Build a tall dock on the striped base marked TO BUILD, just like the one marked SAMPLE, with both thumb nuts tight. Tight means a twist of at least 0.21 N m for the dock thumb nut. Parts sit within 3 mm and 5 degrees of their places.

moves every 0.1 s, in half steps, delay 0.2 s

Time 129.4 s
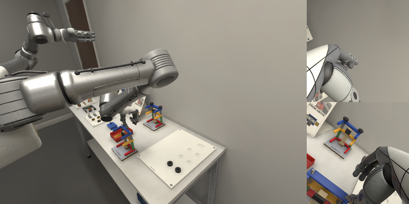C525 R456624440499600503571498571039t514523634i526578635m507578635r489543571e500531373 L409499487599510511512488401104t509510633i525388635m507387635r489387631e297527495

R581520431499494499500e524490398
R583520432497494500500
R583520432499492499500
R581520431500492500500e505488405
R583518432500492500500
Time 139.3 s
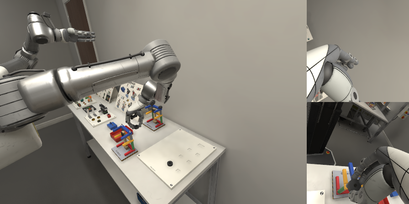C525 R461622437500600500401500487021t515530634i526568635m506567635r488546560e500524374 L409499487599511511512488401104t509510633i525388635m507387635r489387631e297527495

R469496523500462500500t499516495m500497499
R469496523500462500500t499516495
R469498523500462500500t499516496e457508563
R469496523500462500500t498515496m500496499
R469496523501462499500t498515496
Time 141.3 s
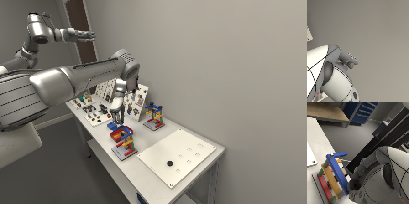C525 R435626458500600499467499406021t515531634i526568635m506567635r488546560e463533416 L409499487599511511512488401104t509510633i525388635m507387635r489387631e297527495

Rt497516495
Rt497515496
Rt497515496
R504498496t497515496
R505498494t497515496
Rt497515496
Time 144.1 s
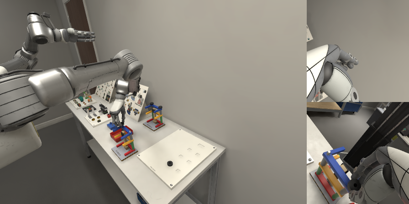C525 R435629459503600504446506416021t515530634i527568635m507567635r488546560e467533413 L409499487599510511512488401104t509510633i525388635m507387635r489387631e297527495

R503500497501612501500t495511497e567490437
R501500496501612501500t495511497
R501500496501612501500t495511497
R501500496501612501500t495511497
R504500496503612500500t495511497i499493498
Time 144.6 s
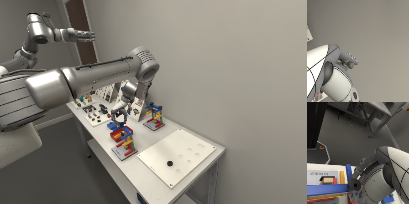C525 R435629459506600500400506500021t515530634i526568635m506567635r488546560e484530399 L409499487599510511512488401104t509510633i525388635m507387635r489387631e296527495

R504502496503612500500t495511497
R503502494501606501500t495511497
R503502494501600501500t495510497
R503502494501594499500t495510497
R501500493501592499500t496510497e453466541
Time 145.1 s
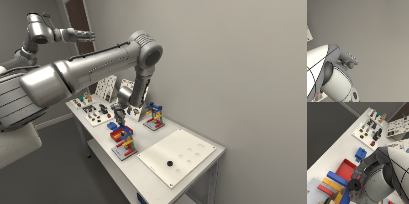C525 R436629459503600495445506583021t515530634i527568635m507568636r488546560e487517393 L409499487599510511512488401104t509510633i525388635m506387635r489387631e296527495

R501500493501596499500t496510498e477502525
R501502493500602497500t496510498i498493498e495540517
R500502492500606497500t496511497e500562518
R498502490498610496500t496511497
R497502492497612497500t496510497
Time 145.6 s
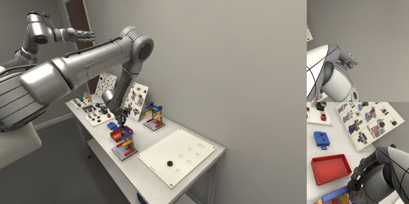C525 R436629459498600495529505595021t515530634i526568635m507567635r488546560e480512400 L409499487599510511512488401104t509510633i525388635m507387635r489387631e296527495

R495502493497612497500t496510498e442528555
R496502496500610497500t496510498m500498499e445526550
R496500496500606497500t496509498
R496500496499584499500t496510497
R497502497499558499500t496510497e474516520
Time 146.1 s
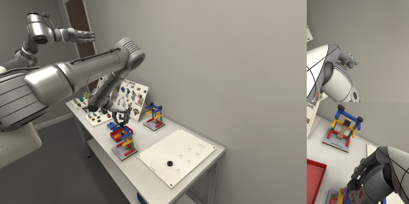C525 R436629458494600499596506527021t515530634i526568635m507568635r488546560e471522410 L409499487599510511512488401104t509510633i525388635m506387635r489387631e296527495

R496502499499544499500t496509497e488528511
R492500500499540499500t496509497e523602486 Le499504501
R493500502500538500500t496509497e543690455
R501502499499538501500t495508498i498490497m500496498e525716442
R507504495499528501500t495507498m500495498e502644459
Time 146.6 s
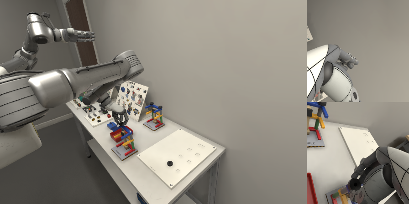C525 R435629459495600501597505477022t516532633i527570636m507569636r488546560e468533412 L409499487599510511512488401104t509510633i525388635m506387635r489387631e296527495

R504502496t496509498e495556485
Rt496511497i499494498m500499500e497514497
Rt496512497
Rt496511497
Rt496511498
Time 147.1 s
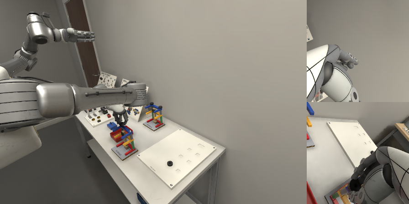C525 R435629459494600501593505463022t515530634i526567635m507567635r488546560e472563404 L408499487599510511512488401104t509510633i525388635m507387635r489387631e296527495

Rt498505499i499497499m500499500
R501502496501498499500t500501500i500501500m500501500e500486506
R501502496501490499500t500500499e505472507
R501500496500478500500t500499500i500501500e507462507
R500496497500454500500i500501500m500502500e514442505
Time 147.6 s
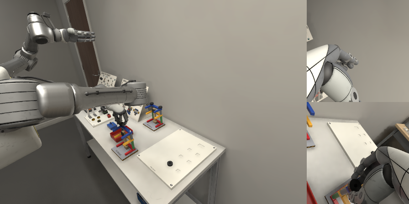C525 R435630459495600501593505464024t515528634i526568635m507568635r488546560e472562404 L409499487599510511512488401104t509510633i525388635m506387635r489387631e297527495

R501496496500420500500t500499500i500502500e527438494
R501496496500398500500t499496500i500505500m500505500r500500501
R500498494500392500500t499495500i500508500m500507500r500498505
R500498494501392501500i500506500r501499506
R500498497503390503500t500499500m500504500r501499506
